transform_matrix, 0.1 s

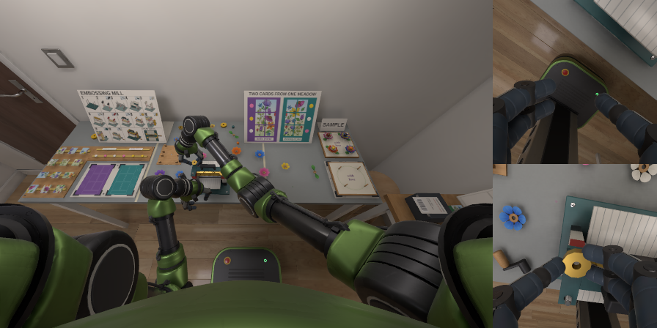R 538 255 136, 0 0 -100, 26 -97 0, 16, tips 0 -17 144, 12 15 146, -12 16 146. L 343 201 131, 0 0 -100, 52 -86 0, 38, tips 0 28 146, 12 -27 147, -12 -27 147. Base. Head 0 57. Camera 104 3 800, 54 0 -84, 0 -100 0
right matrix: 0.966 0.258 0.002 0.538 0.258 -0.966 -0.004 0.255 0.001 0.004 -1.000 0.136; gripper: 0.016; thumb: 0.000 -0.017 0.144; index: 0.012 0.015 0.146; middle: -0.012 0.016 0.146
left matrix: 0.856 0.517 -0.002 0.343 0.517 -0.856 -0.004 0.201 -0.004 0.002 -1.000 0.131; gripper: 0.038; thumb: 0.000 0.028 0.146; index: 0.012 -0.027 0.147; middle: -0.012 -0.027 0.147
base: 0.000 0.000 0.000
head: 0.000 1.000

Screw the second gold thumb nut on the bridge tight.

right matrix: 0.985 0.172 0.001 0.536 0.172 -0.985 0.003 0.254 0.002 -0.003 -1.000 0.137; gripper: 0.001; thumb: 0.000 0.008 0.132; index: 0.012 -0.003 0.138; middle: -0.012 -0.005 0.137
left matrix: 0.856 0.517 -0.002 0.342 0.517 -0.856 -0.003 0.200 -0.003 0.001 -1.000 0.132; thumb: 0.000 0.028 0.145
